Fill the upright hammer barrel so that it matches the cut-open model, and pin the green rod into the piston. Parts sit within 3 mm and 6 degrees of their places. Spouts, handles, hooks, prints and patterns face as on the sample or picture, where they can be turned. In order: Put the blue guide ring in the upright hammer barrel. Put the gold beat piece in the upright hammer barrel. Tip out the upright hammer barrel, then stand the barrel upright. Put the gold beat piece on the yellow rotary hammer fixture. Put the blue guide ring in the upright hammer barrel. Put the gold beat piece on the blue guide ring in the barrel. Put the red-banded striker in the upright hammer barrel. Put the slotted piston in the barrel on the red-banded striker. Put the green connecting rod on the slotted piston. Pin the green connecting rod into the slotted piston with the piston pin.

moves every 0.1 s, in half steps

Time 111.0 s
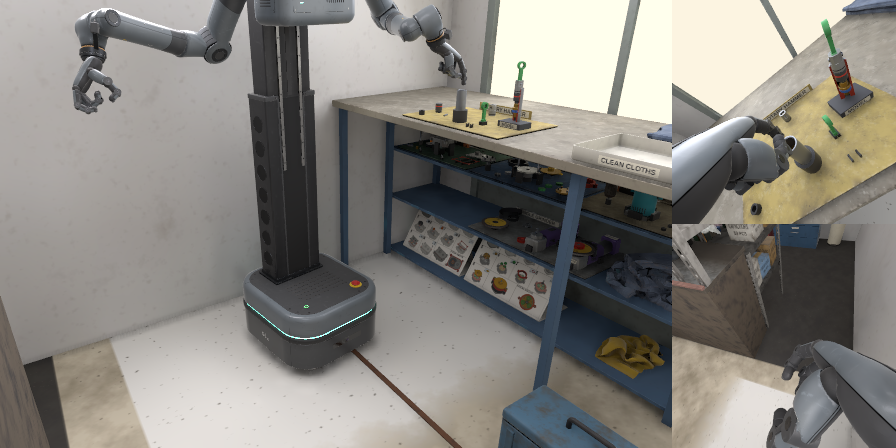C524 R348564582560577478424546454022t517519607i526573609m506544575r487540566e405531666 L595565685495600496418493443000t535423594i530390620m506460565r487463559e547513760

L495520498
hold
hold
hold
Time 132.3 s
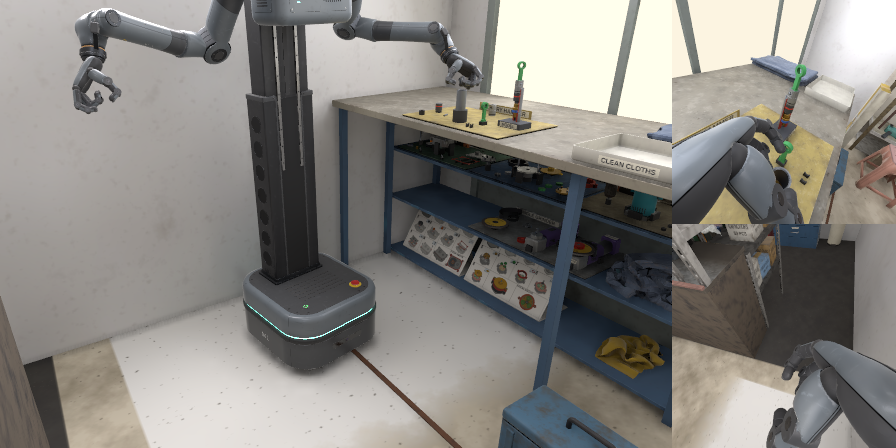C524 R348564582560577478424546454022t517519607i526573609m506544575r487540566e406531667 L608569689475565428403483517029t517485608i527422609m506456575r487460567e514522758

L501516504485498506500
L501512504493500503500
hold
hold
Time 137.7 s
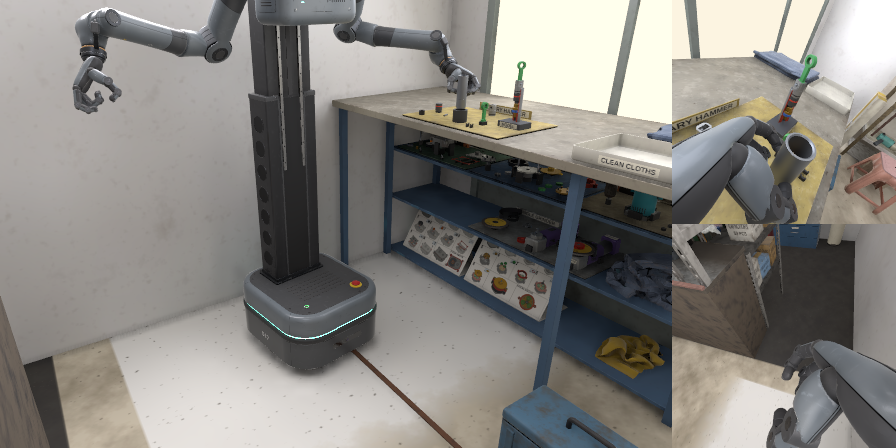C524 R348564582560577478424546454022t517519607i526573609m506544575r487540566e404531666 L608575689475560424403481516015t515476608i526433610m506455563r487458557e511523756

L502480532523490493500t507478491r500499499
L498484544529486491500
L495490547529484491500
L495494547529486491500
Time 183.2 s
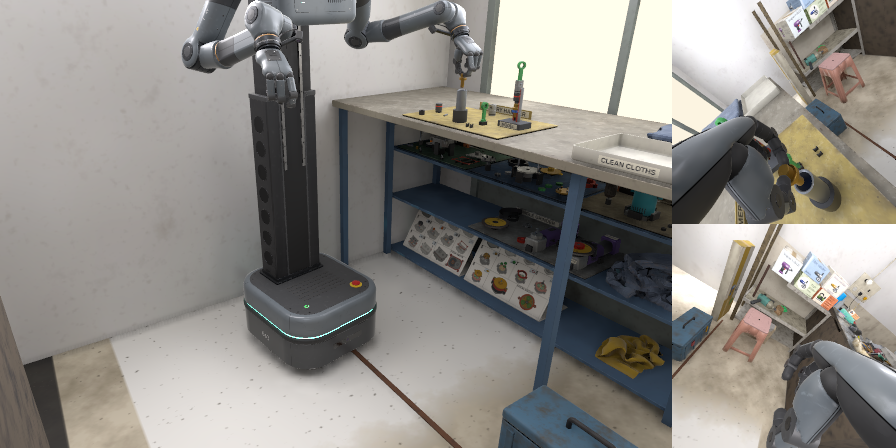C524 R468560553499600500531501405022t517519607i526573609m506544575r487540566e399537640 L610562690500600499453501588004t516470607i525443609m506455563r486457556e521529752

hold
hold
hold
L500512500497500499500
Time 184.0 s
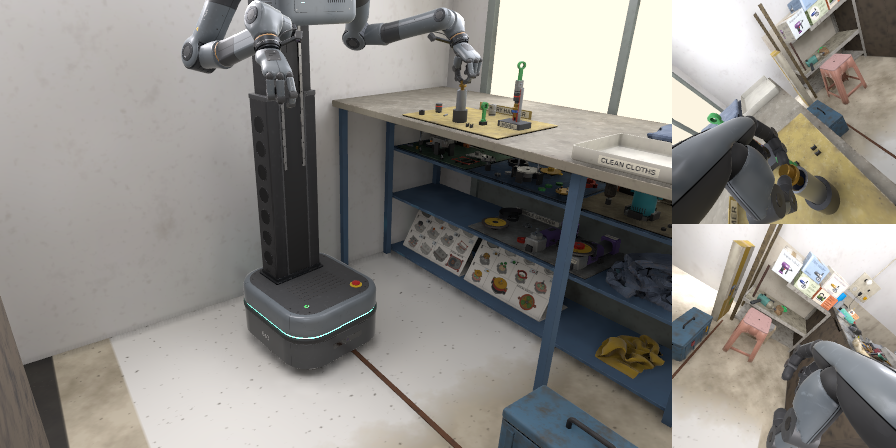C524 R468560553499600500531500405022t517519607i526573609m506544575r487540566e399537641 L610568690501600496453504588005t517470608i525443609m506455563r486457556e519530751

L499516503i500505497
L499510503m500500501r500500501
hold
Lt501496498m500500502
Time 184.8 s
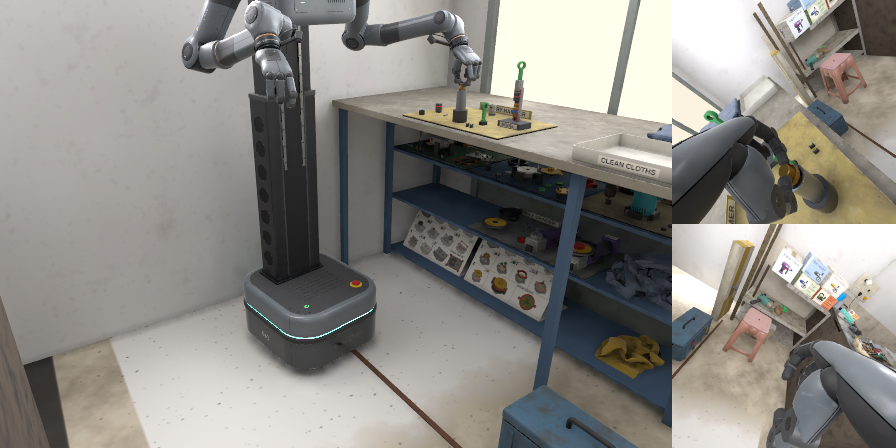C524 R468560553499600500531500405022t517519607i526573609m506544575r487540566e399537640 L610569690501600497453504588005t517471608i525443609m506455565r487458558e519530750

hold
L498502501m500500501r500500501
hold
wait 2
L499504503503500501500
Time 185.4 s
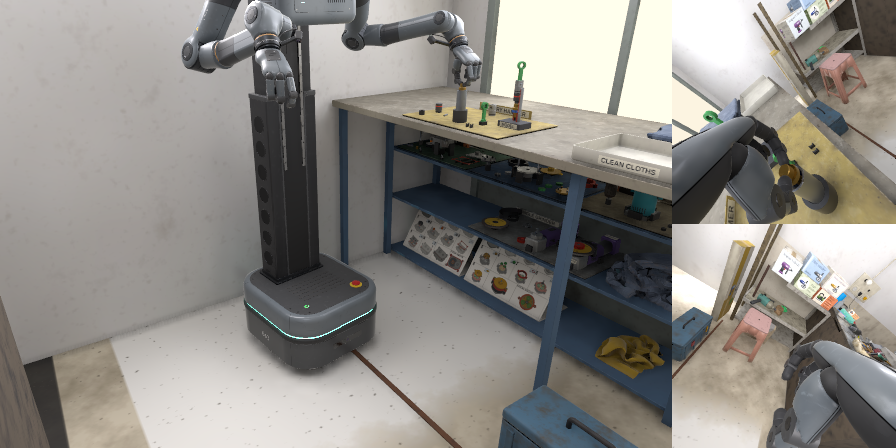C524 R468560553499600500531500405022t517519607i526573609m506544575r487540566e399537640 L610569690501600497453504588005t517471608i525443609m506455567r487458559e519530750

L499508503505500502500
L501510502
L501510502
L499508503
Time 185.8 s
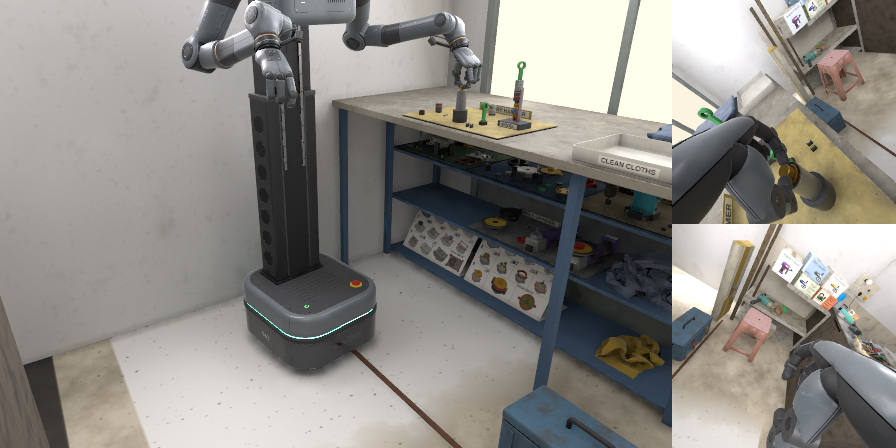C524 R468560553499600500531500405022t517519607i526573609m506544575r487540566e399537640 L610571690500600499453501588005t517471608i525443609m506455567r487458559e520530750

L499506503
hold
hold
hold
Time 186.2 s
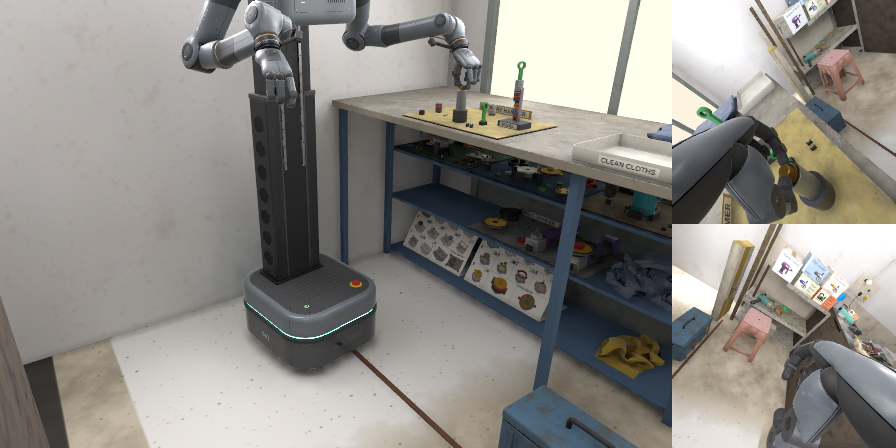C524 R468560553499600500531500405022t517519607i526573609m506544575r487540566e399537640 L610572690500600499453501588005t517471608i525443609m506455567r487458559e519531750

L499502503t501498500i500502499
Lt499500500i500501500
Lt500501500i500499500
Lt500502500i500498500
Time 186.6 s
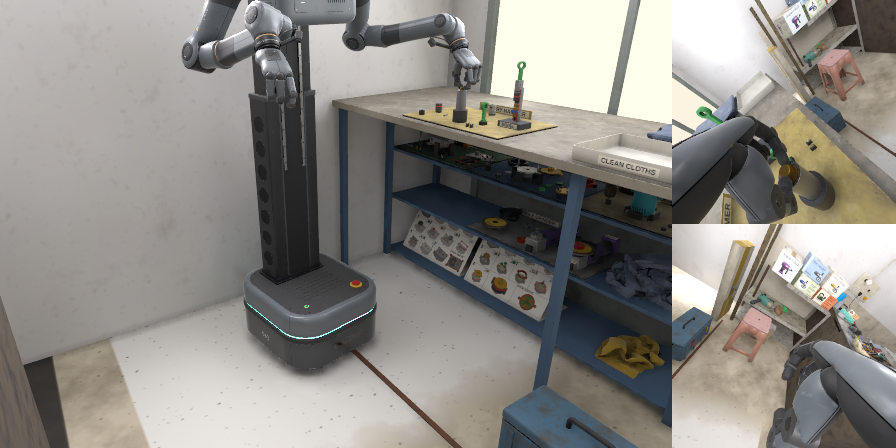C524 R468560553499600500531500405022t517519607i526573609m506544575r487540566e399537640 L610572690500600499453501588007t517472608i525442610m506455567r487458559e519531750

Lt500503499i500498499
Lt500504500i500493500m500500502r500501502
Lt500508501i501489500m500501505r500501504
Lt500511502i501486500m500500505r500501505
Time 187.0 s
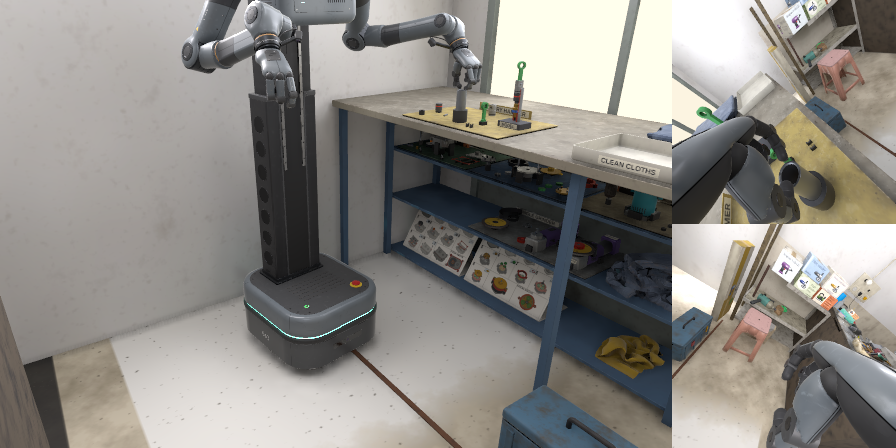C524 R468560553499600500531500405022t517519607i526573609m506544575r487540566e399537640 L610572690500600499453501588017t517478609i526433610m506456570r487459562e519531750

Lt500507500m500500505r500501505
Lt500502499m500500504
hold
Lr500500501
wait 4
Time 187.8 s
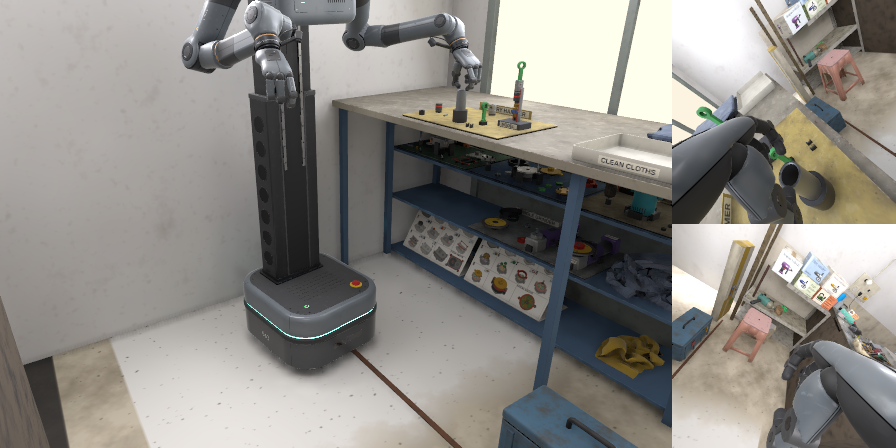C524 R468560553499600500531500405022t517519607i526573609m506544575r487540566e399537640 L610572690500600499453501588025t517483608i527425609m506456575r487460567e519531750

L504492499
L513476495
L530470484
L552480473
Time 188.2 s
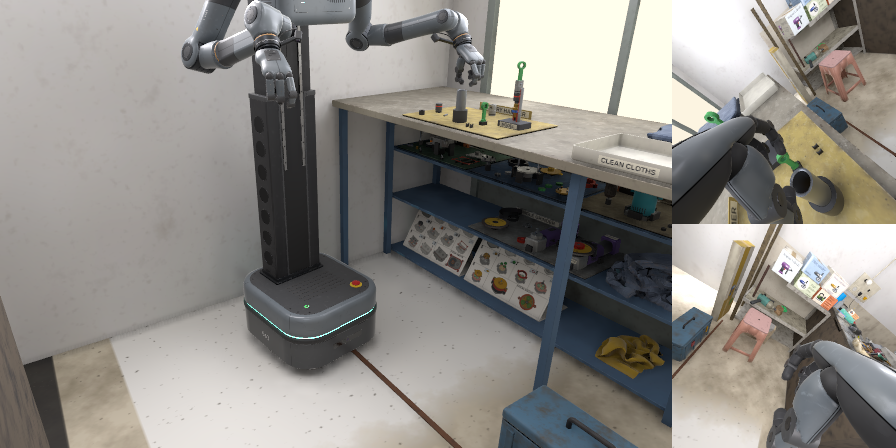C524 R468560553499600500531500405022t517519607i526573609m506544575r487540566e399537640 L612568689500600499453501588025t517483608i527425609m506456575r487460567e524531750

L559494470
L552504473
L534506482
L513504495
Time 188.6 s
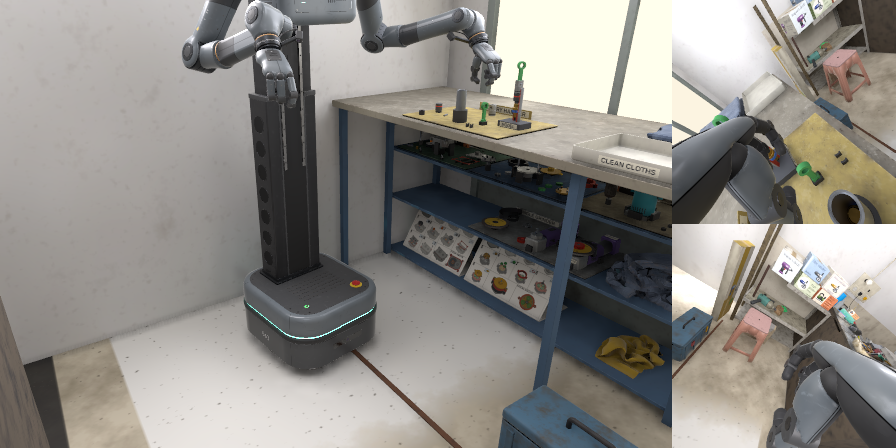C524 R468560553499600500531501405022t517519607i526573609m506544575r487540566e399537640 L624567682500600499453501588025t517483608i527425609m506456575r487460567e536532746

hold
L496500501
hold
R499502503 L494496513
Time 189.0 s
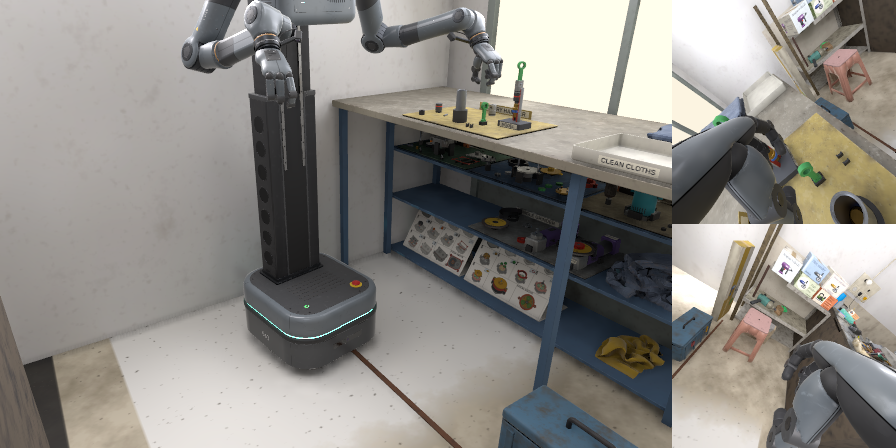C524 R468560554499600500531500405022t517519607i526573609m506544575r487540566e399537641 L625567682500600499453501588025t517483608i527425609m506456575r487460567e537532746

L485488534
L472488556
L460498578e449488524
L453510589e440486523
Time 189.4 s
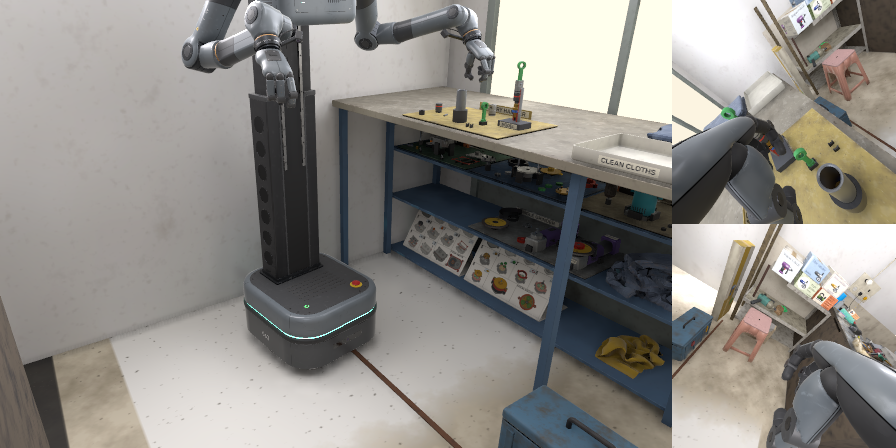C524 R468560554499600500531501405022t517519607i526573609m506544575r487540566e399537641 L619565693500600499453501588025t517483608i527425609m506456575r487460567e528530751

L454520591e440482521
L458526590e443482518
L458530590e447482512
L457536588
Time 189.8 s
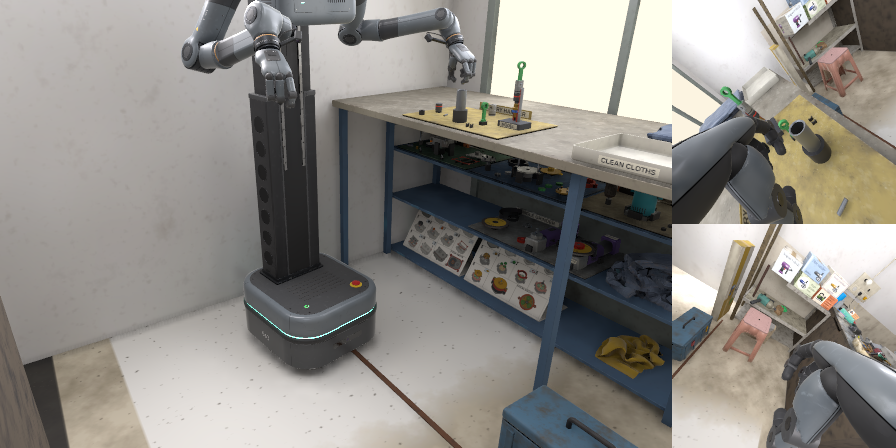C524 R468561554499600500531501405022t517519607i526573609m506544575r487540566e399537641 L610569710501600499453501588025t517483608i527425609m506456575r487460567e513526755

L458544585
L461550577
L467556569
R501500502 L477558550
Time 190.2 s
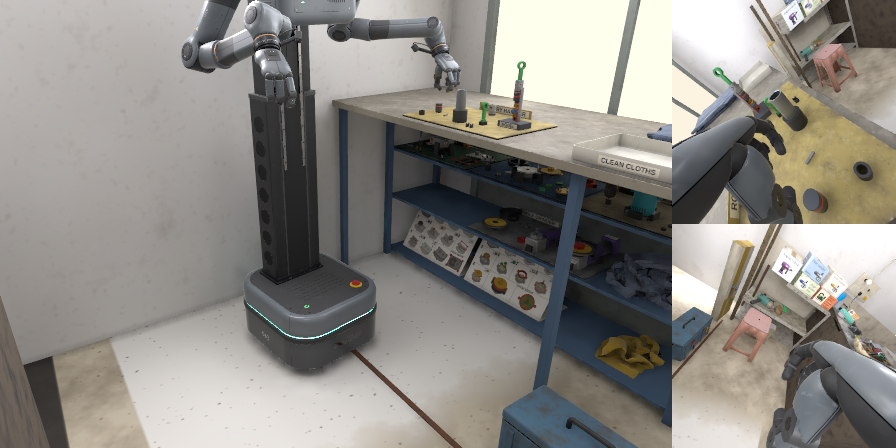C524 R468560554499600500531500405022t517519607i526573609m506544575r487540566e399537641 L601581729501600499453501588025t517483608i527425609m506456575r487460567e504522755

L487556527
L495540510
L500518504
hold
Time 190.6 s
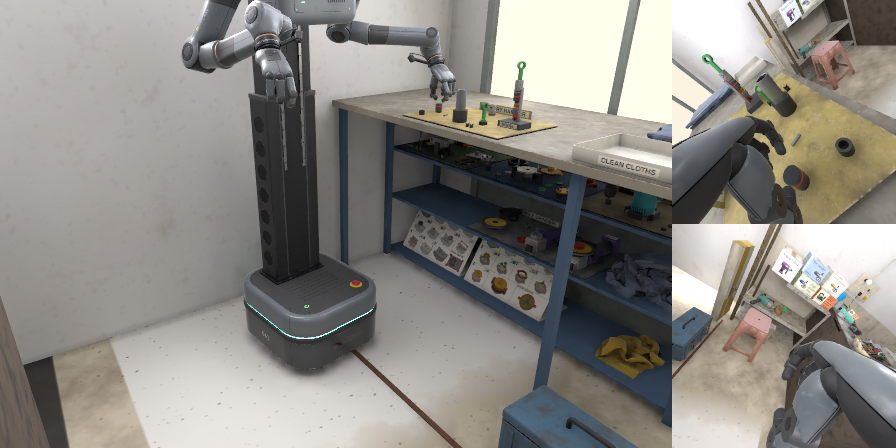C524 R468560553499600500531501405022t517519607i526573609m506544575r487540566e399537641 L599589732500600499453501588025t517483608i527425609m506456575r487460567e503524754

hold
L499516503t500497500i500503500
L499530503t500495500i499505500
L498528501t500495500i499505500
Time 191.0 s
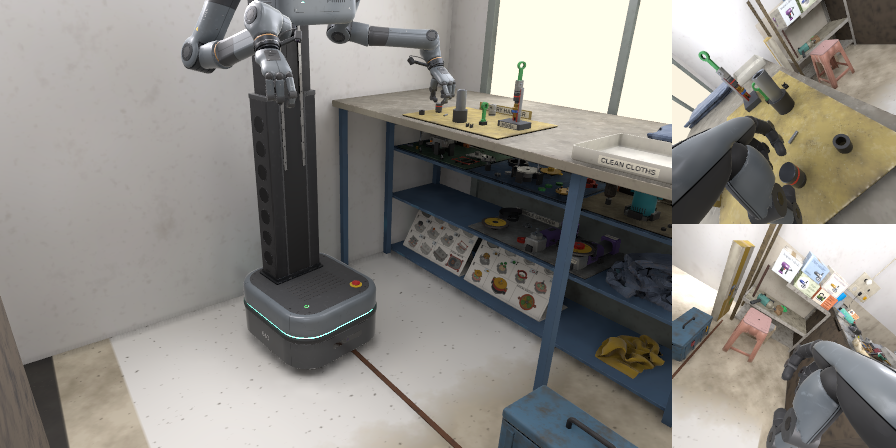C524 R468560553499600500531500405022t517519607i526573609m506544575r487540566e399537641 L599591733500600499453501588023t517481608i526427609m506456575r487460567e504524753

L499520503i499505500
L501512502i499506500
Lt500498500i499505500
Lt500498500i499506500
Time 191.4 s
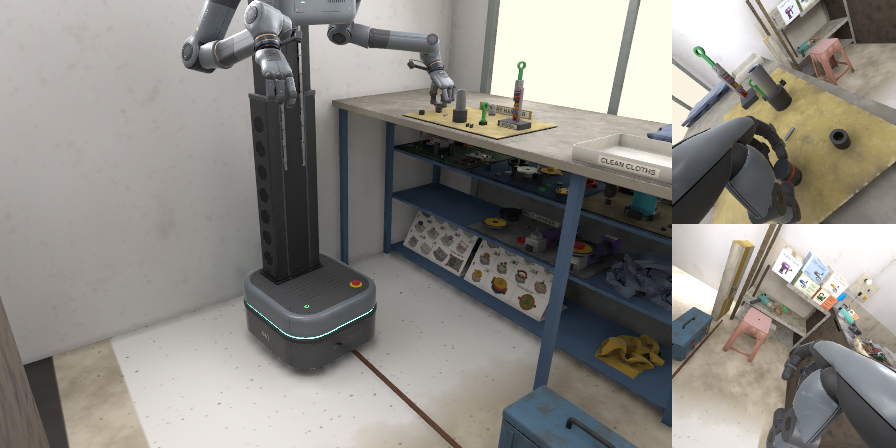C524 R468560554499600500531500405022t517519607i526573609m506544575r487540566e399537641 L599595732500600499453501588015t517477608i526435609m506456575r487460567e504525753

Lt500497500i500506500
Lt500496499i500503499
Lt500499499
Lt501497498i500503497m500500497r500500497
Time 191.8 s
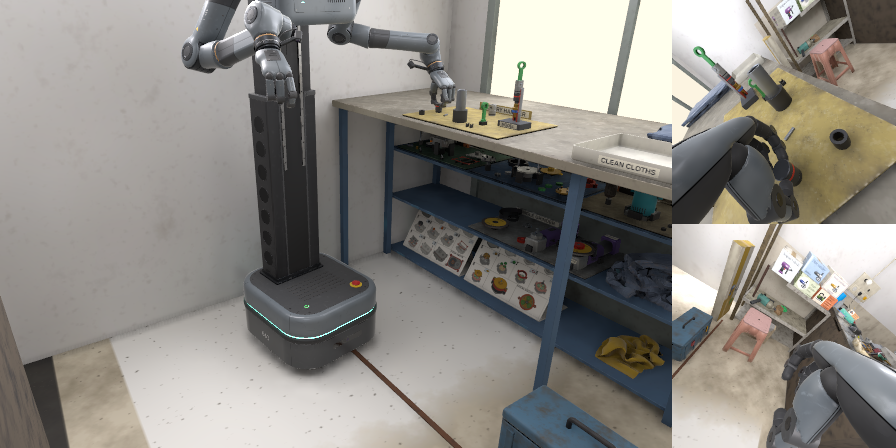C524 R468560553499600500531501405022t517519607i526573609m506544575r487540566e399537641 L599595732500600499453501588012t517475608i525437610m506456575r487460567e504525753

Li500504498
Lt501496499i500505498m500500497r500500497
Lt500497499m500500497r500500497
L498496501m500500497r500500497
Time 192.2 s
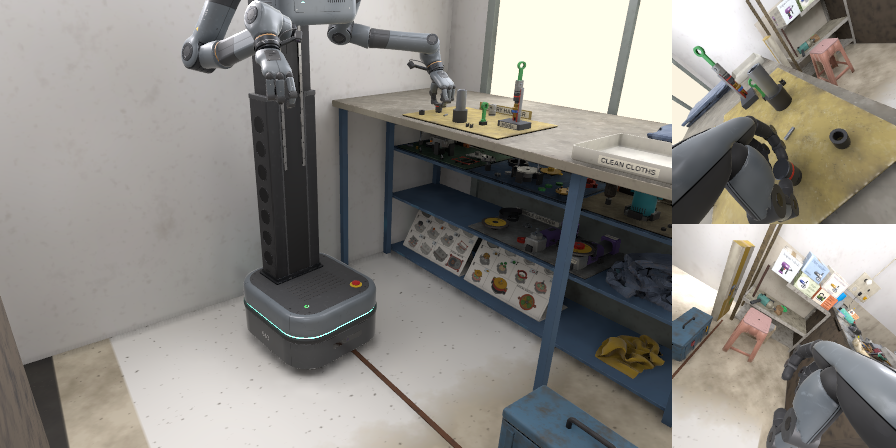C524 R468560554499600500531500405022t517519607i526573609m506544575r487540566e399537641 L599595732500600499453501588010t517474608i525437609m506456571r487460563e504525753

L498480501m500500497r500500497
L499462498
L504442483t501498499m500500497r500499498
L508430465
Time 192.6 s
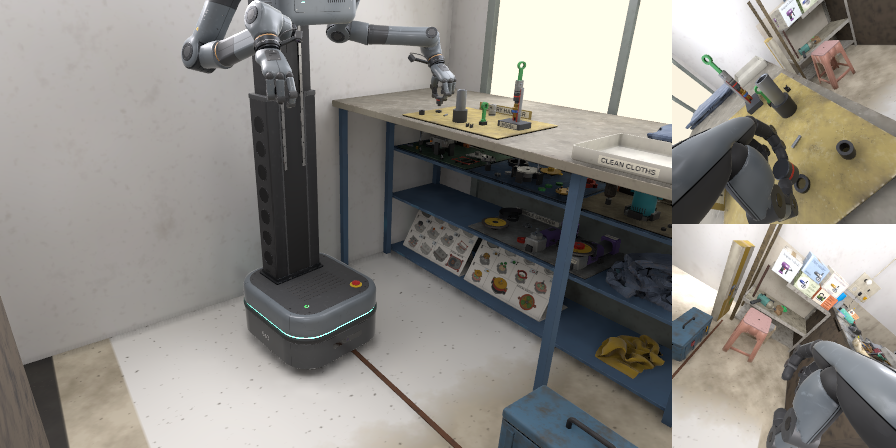C524 R468560554499600500531500405022t517519607i526573609m506544575r487540566e399537641 L600587731500600499453501588010t517473608i525437609m506456568r487460560e503523754

L511430446
L516436431m500500499r500499499e523510499
L520446424e532516494
L520452419
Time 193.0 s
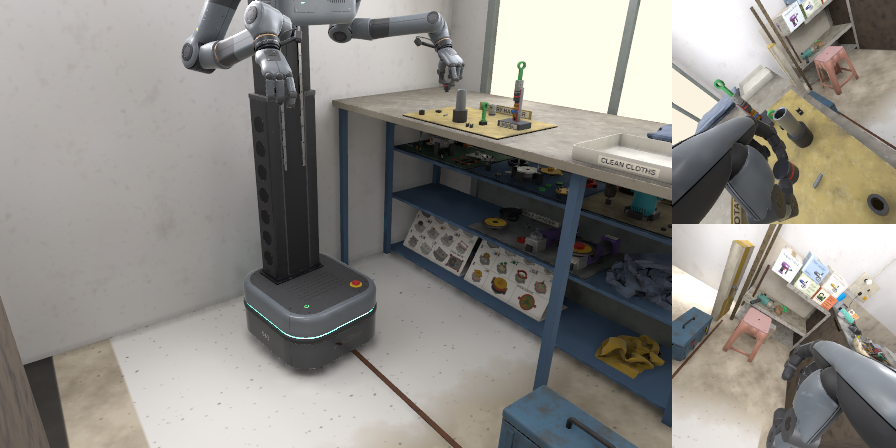C524 R468560554499600500531500405022t517519607i526573609m506544575r487540566e399537641 L602573718500600499453501588010t517473608i525437609m506456566r487458559e506524755

L519458417
L519466417
L518476420
L515486430
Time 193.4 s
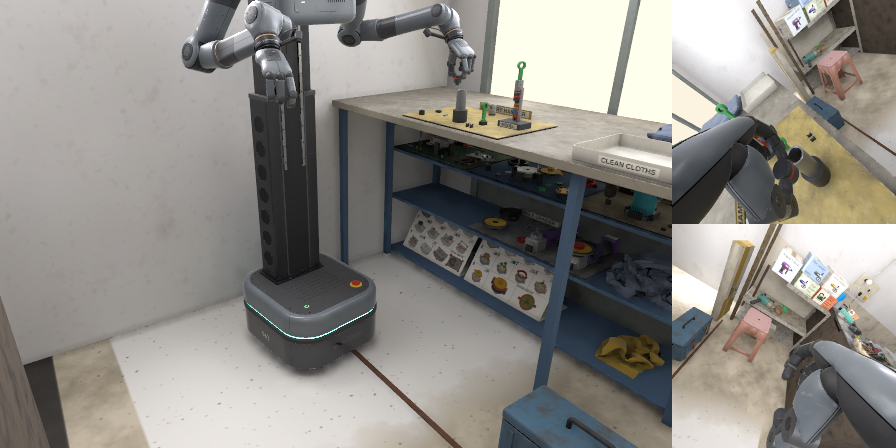C524 R468560554499600500531500405022t517519607i526573609m506544575r487540566e399537641 L607565700500600499453501588010t517473608i525437609m506456566r487458558e516528753

L512506453
L506520476
L502516493
hold
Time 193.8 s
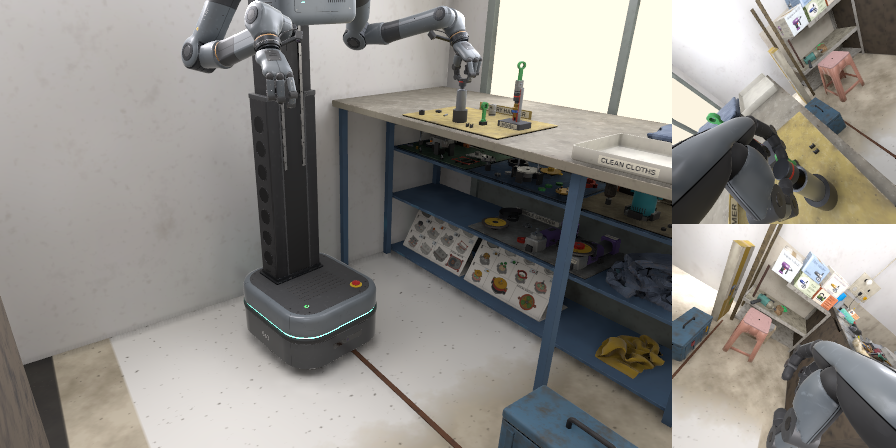C524 R468560553499600500531501405022t517519607i526573609m506544575r487540566e399537641 L609566690500600499453501588010t517473608i525437609m506456566r487458558e520530751

hold
hold
L499508503
L499518503
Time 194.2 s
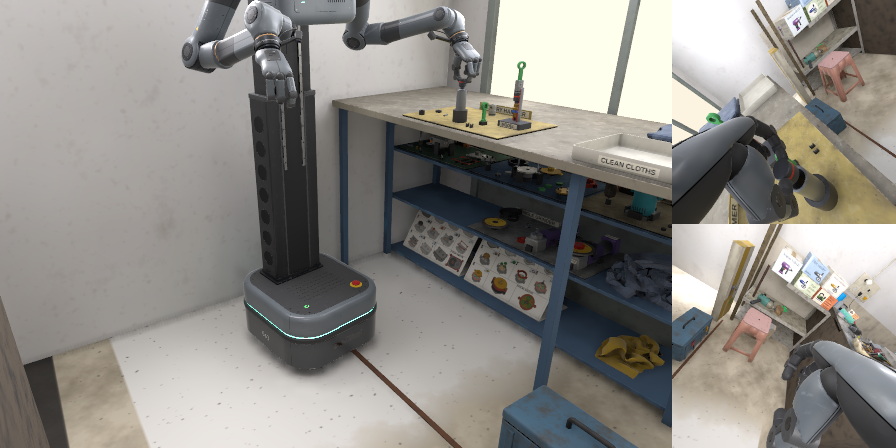C524 R468560554499600500531501405022t517519607i526573609m506544575r487540566e399537641 L609567690500600499453501588010t517473608i525437609m506456566r487458558e519530751

L499518503
L499514503
L498514501
L498516501
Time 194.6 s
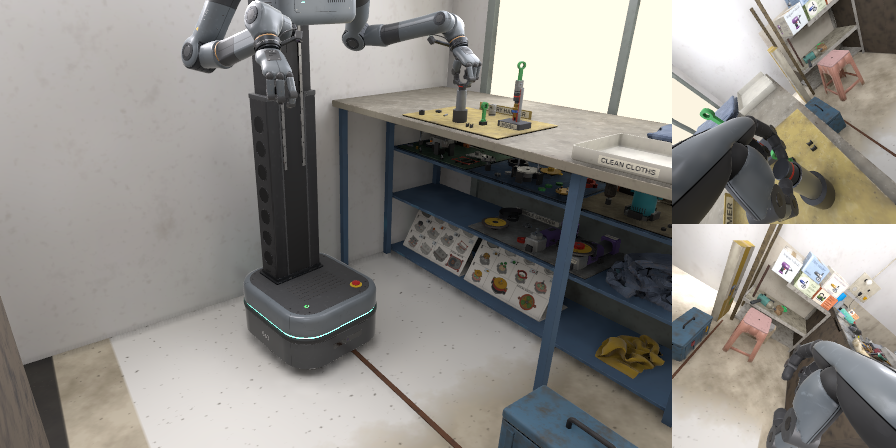C524 R468560554499600500531500405022t517519607i526573609m506544575r487540566e399537641 L609571690500600499453501588010t517473608i525437609m506456566r487458558e519530750

L499516503
L499518503
L499514503
hold
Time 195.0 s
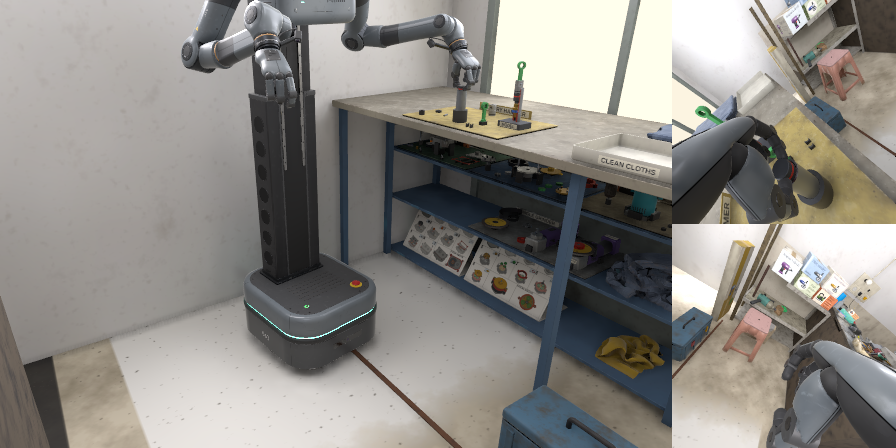C524 R468560554499600500531500405022t517519607i526573609m506544575r487540566e399537641 L609573690500600499453501588010t517473607i525437609m506456566r487458558e519531750

hold
L499506503499500503500t500499500i500503499
L499502503t500500501i500501500
Lt500501500i500499500
L501502502t500502500i500498500
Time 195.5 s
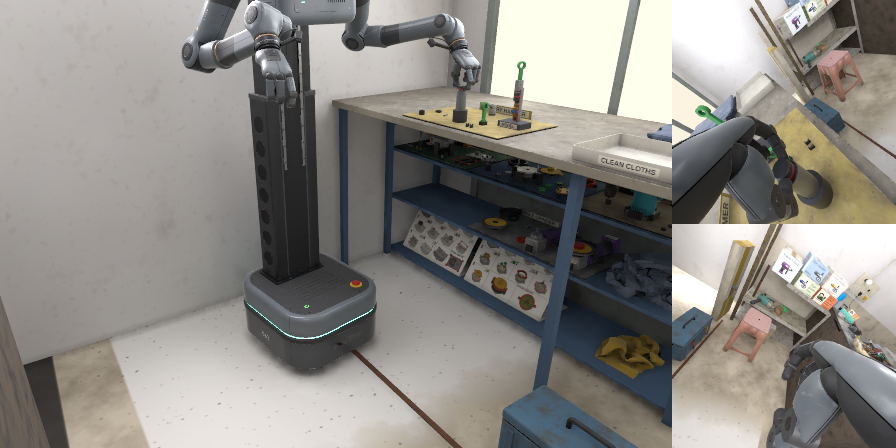C524 R468560554499600500531500405022t517519607i526573609m506544575r487540566e399537641 L609573690499600498453501588011t517474608i526436609m506456566r487458558e519531750

Lt500503500
L499498503t500504501i500497500
L495476508501500497500t500509500i501489500m500500503r500501503
L492456518t500513504i501485502m500500506r500501505
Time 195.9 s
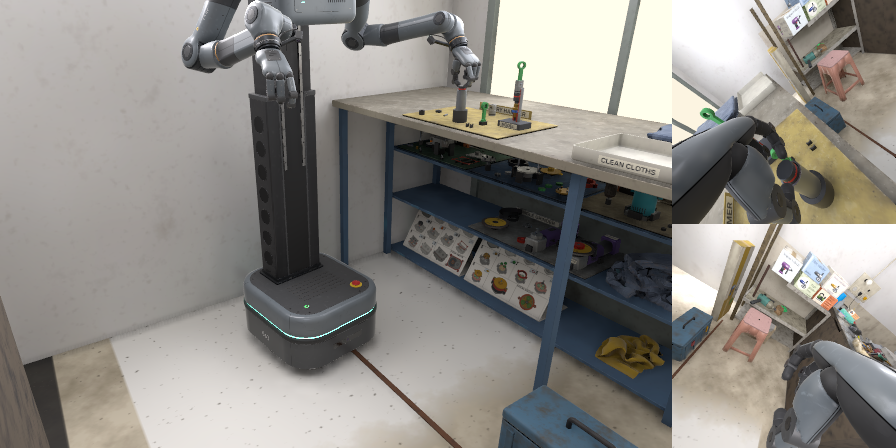C524 R468560553499600500531501405022t517519607i526573609m506544575r487540566e399537641 L609569691500600499453501588022t517481608i526428610m506456567r487459560e518530751

L488454535t500515510i501483509m500500506r500501506e494490511
L484466547t500515514i501487514m500500506r500501505
L482490548t500513511i501487512
L486510540t500507505r500500502
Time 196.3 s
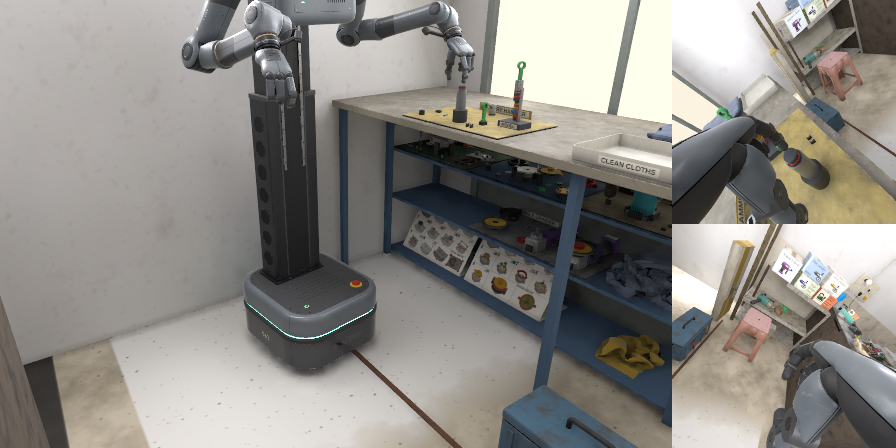C524 R468560554499600500531500405022t517519607i526573609m506544575r487540566e399537641 L606563700501600499453501588051t517499623i528408624m506456574r487460566e513527754

L492522524m500500501
L497528510
L499528503
L501530502i500501500
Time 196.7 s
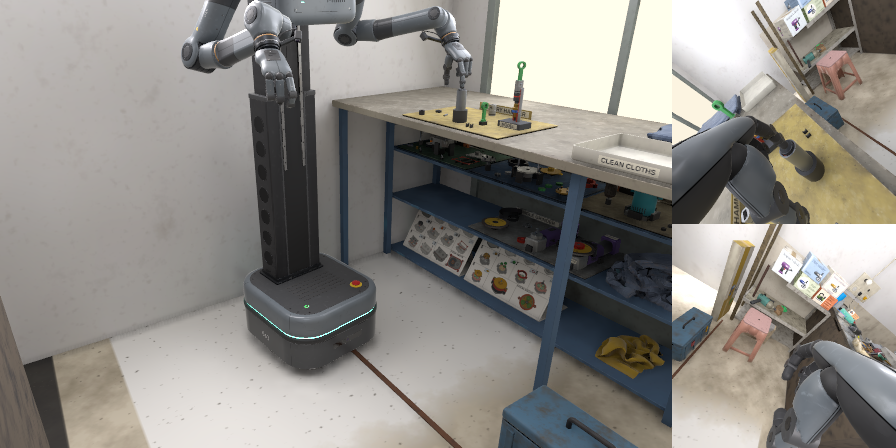C524 R468560553499600500531500405022t517519607i526573609m506544575r487540566e399537641 L605568702501600498453502588052t517500623i528406625m506456575r487460566e511526753

L501530502
L501528502i500501500
L499526503i500502500
L499522503
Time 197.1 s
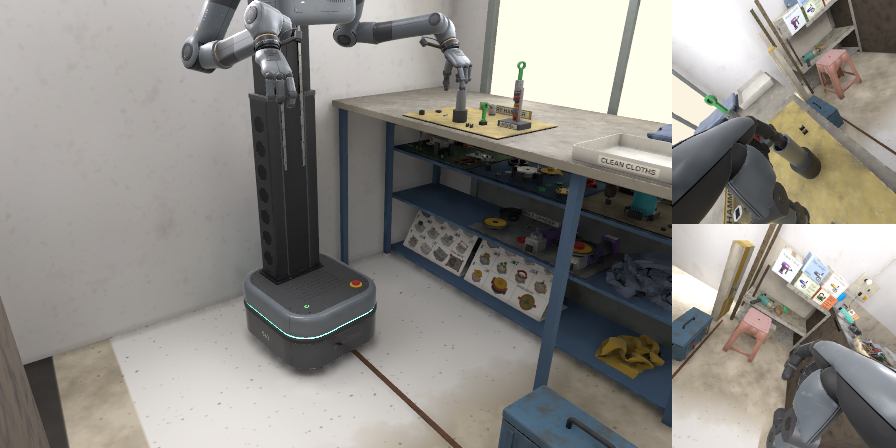C524 R468560554499600500531500405022t517519607i526573609m506544575r487540566e399537641 L605573702501600498453502588052t517500623i528406625m506456575r487460566e511527752

hold
hold
L501506502
L501502502i500502501
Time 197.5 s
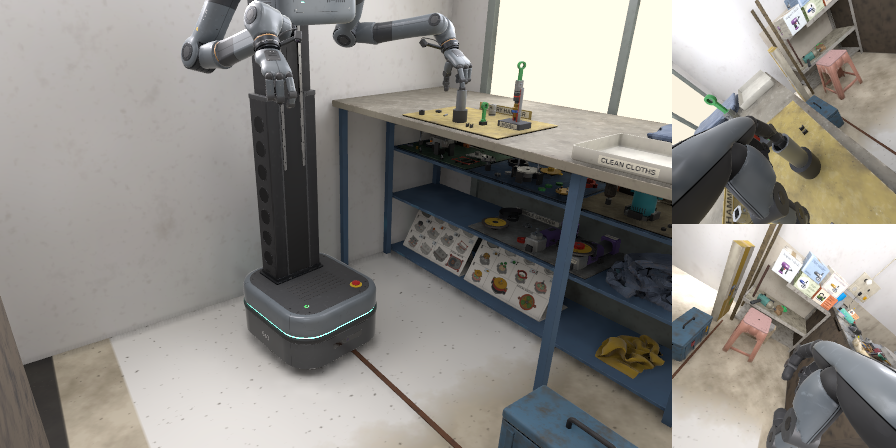C524 R468560554499600500531500405022t517519607i526573609m506544575r487540566e399537641 L605573702501600498453502588052t517500623i528407625m506456575r487460566e510527752

hold
L500502504
hold
Li500502500
L501498502t500497499
